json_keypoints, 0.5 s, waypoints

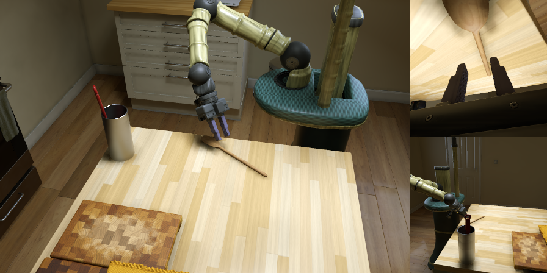R 287 348 67, -44 41 -80, -54 -83 -14, 34. Camera 140 1347 874, 16 -76 -63, -98 -20 -1
{"arm": {"points": [339.0, 297.9, 163.1, 301.3, 370.3, 71.0, 271.9, 325.1, 63.7]}}

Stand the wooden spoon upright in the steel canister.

{"arm": {"points": [338.8, 297.3, 115.5, 301.1, 369.7, 23.5, 271.7, 324.6, 16.0]}}
